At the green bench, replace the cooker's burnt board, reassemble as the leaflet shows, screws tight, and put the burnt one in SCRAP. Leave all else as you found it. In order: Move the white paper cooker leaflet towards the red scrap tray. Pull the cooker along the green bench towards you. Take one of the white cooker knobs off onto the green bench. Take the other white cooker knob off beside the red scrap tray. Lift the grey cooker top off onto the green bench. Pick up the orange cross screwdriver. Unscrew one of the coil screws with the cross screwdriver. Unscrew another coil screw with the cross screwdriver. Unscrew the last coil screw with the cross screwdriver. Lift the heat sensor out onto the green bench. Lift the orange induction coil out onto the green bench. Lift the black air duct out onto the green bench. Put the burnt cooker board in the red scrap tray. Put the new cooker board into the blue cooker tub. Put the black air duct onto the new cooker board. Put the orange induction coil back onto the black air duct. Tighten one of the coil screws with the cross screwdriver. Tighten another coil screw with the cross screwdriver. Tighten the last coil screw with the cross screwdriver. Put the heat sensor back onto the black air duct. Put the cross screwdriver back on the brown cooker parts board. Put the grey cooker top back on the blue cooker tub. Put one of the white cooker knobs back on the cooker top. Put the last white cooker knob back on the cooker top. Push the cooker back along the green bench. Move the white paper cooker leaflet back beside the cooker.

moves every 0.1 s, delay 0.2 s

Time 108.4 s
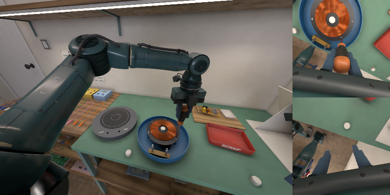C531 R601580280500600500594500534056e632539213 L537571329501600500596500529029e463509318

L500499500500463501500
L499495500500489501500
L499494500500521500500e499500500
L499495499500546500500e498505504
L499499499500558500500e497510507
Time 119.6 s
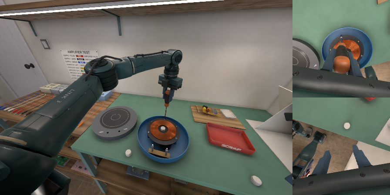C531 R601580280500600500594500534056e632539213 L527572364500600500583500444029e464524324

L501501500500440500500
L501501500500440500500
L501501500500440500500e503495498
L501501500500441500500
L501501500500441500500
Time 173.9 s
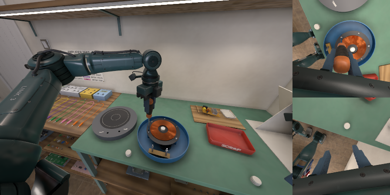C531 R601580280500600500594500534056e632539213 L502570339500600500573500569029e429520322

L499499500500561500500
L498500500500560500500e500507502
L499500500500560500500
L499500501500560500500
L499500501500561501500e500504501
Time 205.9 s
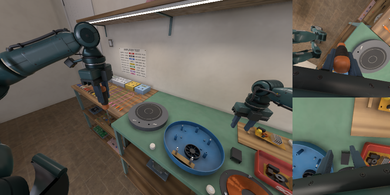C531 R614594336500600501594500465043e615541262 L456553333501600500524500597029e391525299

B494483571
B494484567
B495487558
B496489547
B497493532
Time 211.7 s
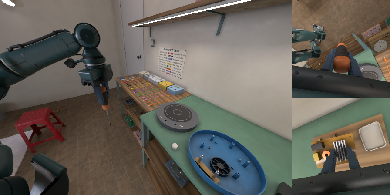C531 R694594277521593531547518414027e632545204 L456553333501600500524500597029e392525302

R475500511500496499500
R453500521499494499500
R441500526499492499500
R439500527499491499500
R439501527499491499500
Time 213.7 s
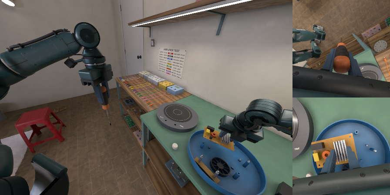C531 R582595326513593533587506450027e623542249 L456553333500600500524500597029e392525303

R439500526499492499500
R440500527499491499500
R439501527499491499500
R439501527500491499500
R439501526500491499500
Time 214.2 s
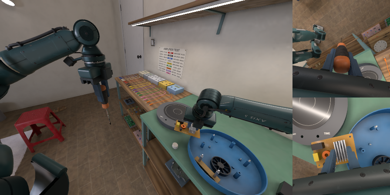C531 R553595338511594532593502463027e607540269 L456552333501600500524500597029e393525303

R444500524500492499500
R464499516500495500500
hold
R501499501
hold
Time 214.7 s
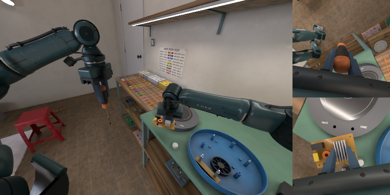C531 R528595349509594533597500474027e582541284 L456552333501600500524500597029e393525302

R500500500
hold
B501501496
B502504484
B504508467
B506511451
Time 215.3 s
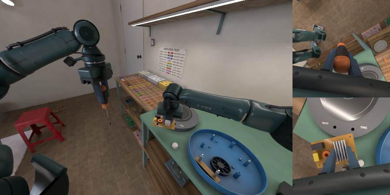C531 R528595349509594533597500474027e583542284 L456552333501600500524500597029e393525304

B508514439
B508515432
B509516430
B508515433
B507513440
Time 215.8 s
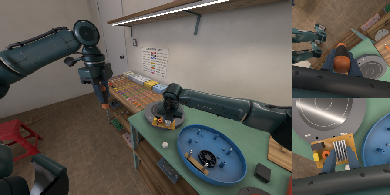C531 R528595349509594533597500474027e584542283 L456552333501600500524500597029e394525306

B506510453
B504507469
B502504484
B500503489
B500505479
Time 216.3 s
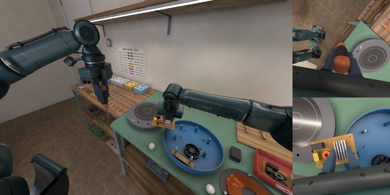C531 R528595349508594533597500474027e583542284 L456552333500600500524500597029e393525303

B501510462
B502514446
B502517436
B502518431
B502518430
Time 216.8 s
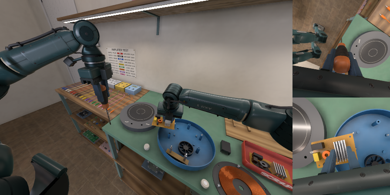C531 R528595349509594533597500474027e583542282 L456552333501600500524500597029e394525305

B502517434
B501514446
B501511458
B501506475
hold
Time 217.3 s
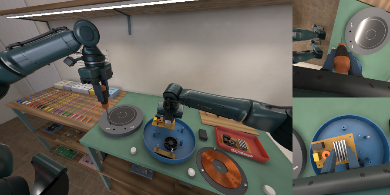C531 R528595349508594533597500474027e583542283 L456552333500600500524500597029e393525304

hold
hold
hold
hold
R505505499501501500500
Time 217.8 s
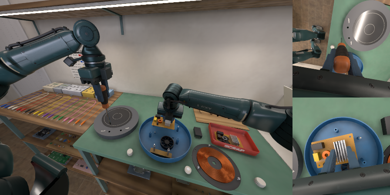C531 R528595349509594533597500474027e583542284 L456552333501600500524500597029e393525303

R510512497501502499500
R509519497
R503522499
R500523500
R499522499
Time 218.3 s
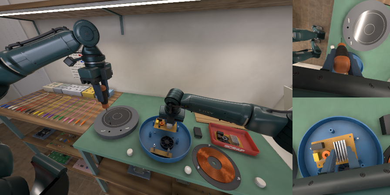C531 R531602348510594533596499472027e585545283 L456552333501600500524500597029e393525303

R500514499
hold
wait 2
R501500501
R501501501
R501503500
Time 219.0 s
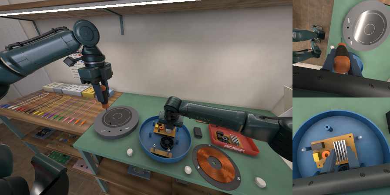C531 R531608348510594533596499473027e584548284 L456552333501600500524500597029e393525303

R501503500
R500503500
R500504500
R500504500
R500504500
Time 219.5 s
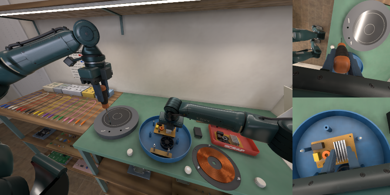C531 R531610348510594533596500473027e584549283 L456552333501600500524500597029e393525303

hold
L500500500
hold
hold
R500501500500500500516
hold
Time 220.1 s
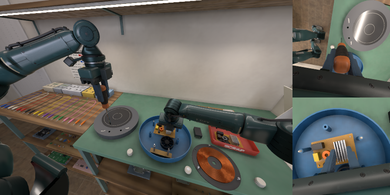C531 R531611348510594533596500472027e584550283 L456552333501600500524500597029e393525303

hold
hold
R501485500500500500505
R502460500
R517455500497500501500
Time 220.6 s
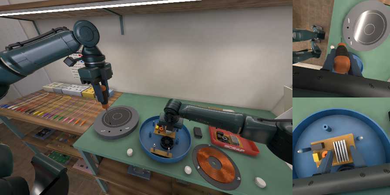C531 R531611348510594533596500472043e584550283 L456552333501600500524500597029e393525303

R541476499490499502500
R561496500486499503500
R566502500485499504500
R565502498485499504500
R565503498484499504500
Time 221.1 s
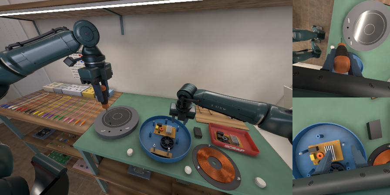C531 R549598348506598520596499473048e595544278 L456552333501600500524500597029e393525302

R551510498487499504500
R528520499
R509521500
R501512500
R500503500
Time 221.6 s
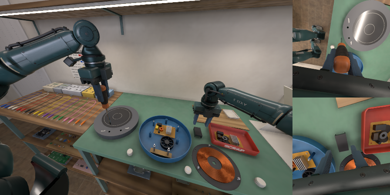C531 R574603348500600500597500475048e598548276 L456552333501600500524500597029e393525303

hold
hold
R500516502
R500532503500501500500
R499531502
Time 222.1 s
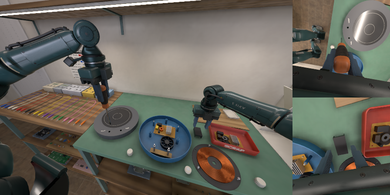C531 R574607348500600501597500475048e598549276 L456552333501600500524500597029e393525303

R499516501
R499506500
R500502500500500500460
R500500500500500500460
R500500499500500500460
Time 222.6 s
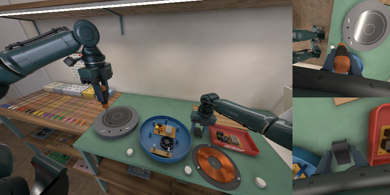C531 R574616349500600501597500474044e596553277 L456552333501600500524500597029e393525303

R500500500500500500465
hold
R500500500
R500498500
R500485500
R500474500
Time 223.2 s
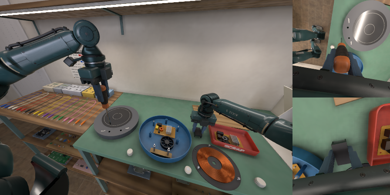C531 R574616349500600501597500474034e596553277 L456552333501600500524500597029e393525303

R501478500
hold
hold
hold
R498488500
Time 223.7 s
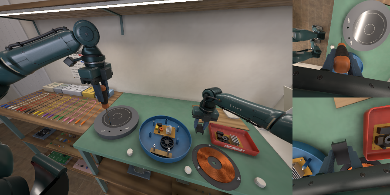C531 R574608349500600501597500474034e597550277 L456552333501600500524500597029e393525303

R493476500
R472477500
R449488500
R436496500500501499500
R434498500
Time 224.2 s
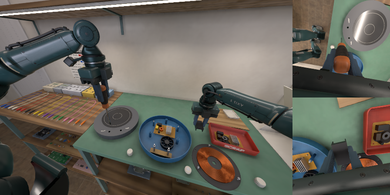C531 R566601348500600501597500474034e593546279 L456552333500600500524500597029e393525303

R434500500500501500500
R438502500500501501500
R459508499
R482512499
R497510500
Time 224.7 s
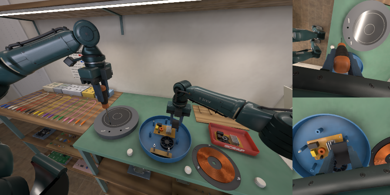C531 R533601348501600500596500473034e576547287 L456552333501600500524500597029e393525303

hold
hold
hold
R501500500
R501502501
R500504501
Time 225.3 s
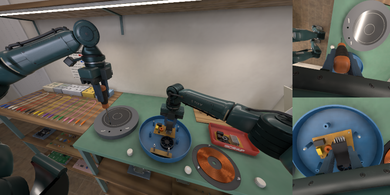C531 R531604348500600501596500472034e575548287 L456552333501600500524500597029e393525303

R500506501
R500506500
R500505500
R500505500
R500505500
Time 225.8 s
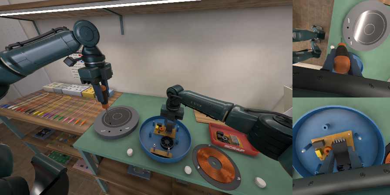C531 R531606348500600501596500472034e575549287 L456552333501600500524500597029e393525303

R500505499
R500505500
R500505500
R500505500
R500505500
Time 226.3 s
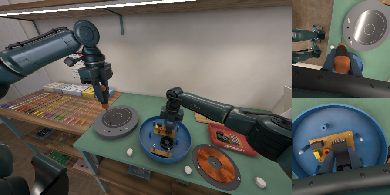C531 R531609348500600501596500472034e575551287 L456552333501600500524500597029e393525303

R500505500
R500500500
hold
hold
hold
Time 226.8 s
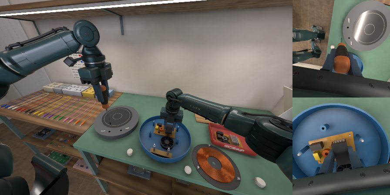C531 R531610348500600501596500472034e575551287 L456552333501600500524500597029e393525303

hold
hold
hold
R500501500
R500502500
R500503500
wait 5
R500503499
R499503499
R499503500
R499503501
hold
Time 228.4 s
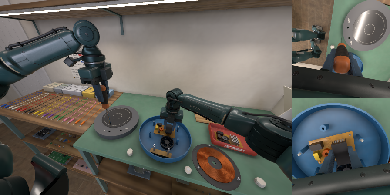C531 R531610348501600501596500472034e574551287 L456552333501600500524500597029e393525303

R501503500
hold
R502503500
R503503499
R503503498
hold
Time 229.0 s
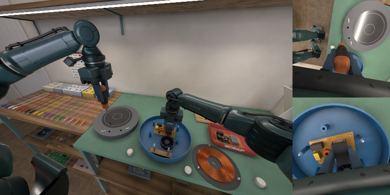C531 R531610349500600501596500473034e574551287 L456552333501600500524500597029e393525303

R502503498
R501503497
R500503497
hold
R499503499
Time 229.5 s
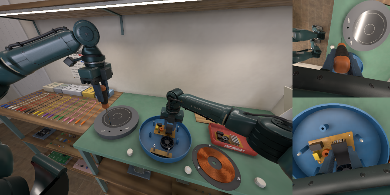C531 R532610348500600502596500472034e575551286 L456552333501600500524500597029e393525303

hold
R498504500
R498503501
R497503501
R498503502
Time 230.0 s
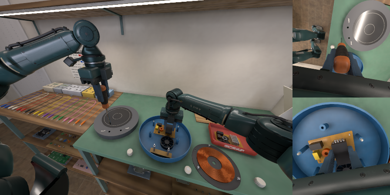C531 R531610348501600501596500472034e574551287 L456552333501600500524500597029e393525303

R500503502
R500504502500500501500
R500503503
R501503503
R502503502
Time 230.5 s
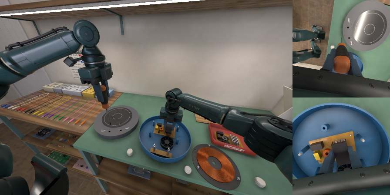C531 R531610349500600501596500472034e574551287 L456552333501600500524500597029e393525303

hold
hold
hold
R500501499
R500502500
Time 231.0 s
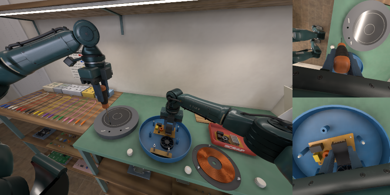C531 R531611349500600501596500472034e574551287 L456552333501600500524500597029e393525303

R500503500
R500503500
R500503500
R500504500
R500505500
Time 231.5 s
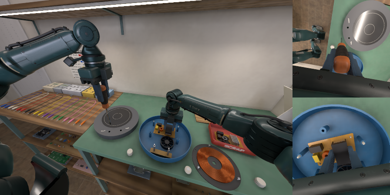C531 R531612349500600501596500472034e574552287 L456552333501600500524500597029e393525303

R500505499500500500500
R500504499499500500500
hold
R500503499498500500500
hold
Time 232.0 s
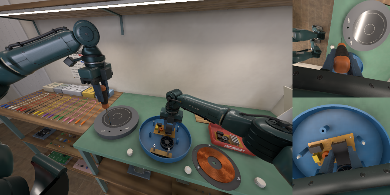C531 R531612349500600500596500472034e573552287 L456552333501600500524500597029e393525303

R500500500501500500500
R500500500501500500500
L500500500
hold
hold
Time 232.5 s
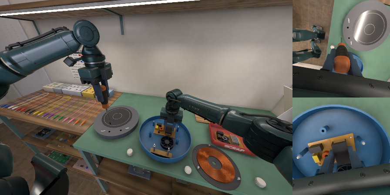C531 R531612349500600500596500472034e573552287 L456552333501600500524500597029e393525303

R500500500500500500512
hold
hold
hold
R500492500
R501474500
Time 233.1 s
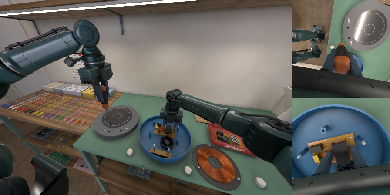C531 R531612349500600500596500472046e573552287 L456552333501600500524500597029e393525303

R502466500500500500510
R503475498
R513489490
R531497475
R545499464500499500500
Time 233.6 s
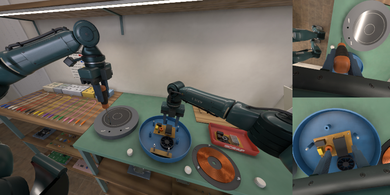C531 R532601348500600500596500472056e577546286 L456552333501600500524500597029e393525303

R551500459
R550500459500499500500
R550500459500499500500
R550500459
R550500459499499500500
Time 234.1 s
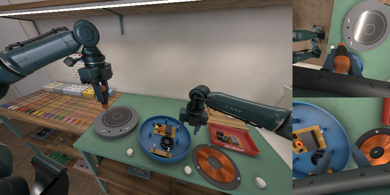C531 R556600330500600501596500473056e607546269 L456552333501600500524500597029e393525302

R550501459
R550501459500499500500
R542504465500499500500
R528509477
R514519489
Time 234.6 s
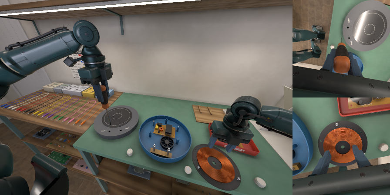C531 R582601309500600502597501475056e626546244 L456552333501600500524500597029e393525303

R505529496
R501530498
R500518499
hold
hold
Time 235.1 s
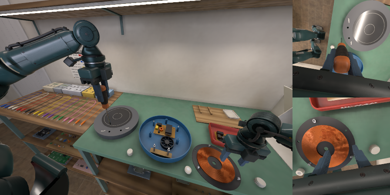C531 R587612304500600501597500475056e627551240 L456552333501600500524500597029e393525303

R500508500499500500500
R499517499e498503504
R499517499
R500509500
R500504500
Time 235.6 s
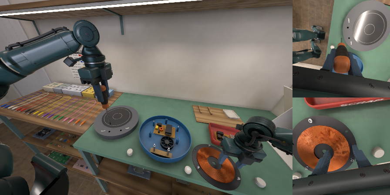C531 R587617304500600500597500475056e626552241 L456552333501600500524500597029e393525302

R500501500500500500497
R500500500
R500500500500500500497
hold
R500500500500500500497
